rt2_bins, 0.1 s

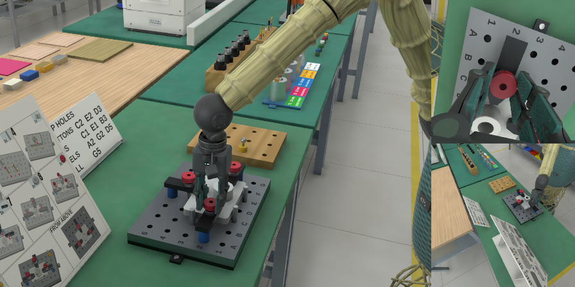R 734 23 118, -1 0 -100, 94 -33 -1, 34. Base. Camera 780 1008 815, -5 -88 -48, -100 4 3

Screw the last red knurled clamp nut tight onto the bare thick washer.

0 128 127 128 127 128 121 155 128 128 128
